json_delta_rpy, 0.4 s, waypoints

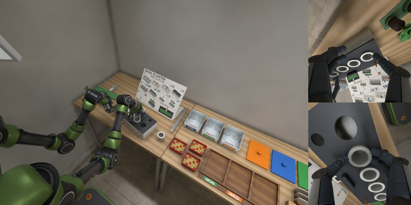R 685 -52 108, 1 1 -100, -87 49 -1, 47, tips 0 -33 145, 12 31 146, -12 31 146. L 641 157 151, 30 -13 -94, 73 67 15, 60, tips 0 39 145, 12 -38 147, -12 -38 147. Base. Camera 163 -526 976, 60 38 -71, 55 -83 2

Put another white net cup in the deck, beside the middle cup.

{"right": {"position": {"x": 0.6, "y": -0.1, "z": 2.4}, "rotation": {"roll": 0.0, "pitch": 0.0, "yaw": -0.5}, "grip": 0.43, "thumb": {"thumb_x": 0.0, "thumb_y": -4.1, "thumb_z": 0.1}, "index": {"index_x": 0.0, "index_y": 3.9, "index_z": 0.3}, "middle": {"middle_x": 0.0, "middle_y": 4.0, "middle_z": 0.3}}, "left": {"position": {"x": 0.2, "y": 0.3, "z": -0.1}, "grip": 0.48, "thumb": {"thumb_x": 0.0, "thumb_y": 0.3, "thumb_z": 0.0}, "index": {"index_x": 0.0, "index_y": 0.2, "index_z": 0.0}, "middle": {"middle_x": 0.0, "middle_y": -0.3, "middle_z": 0.0}}, "base": {"forward": 0.1, "left": -0.1, "turn_left": 0.0}}
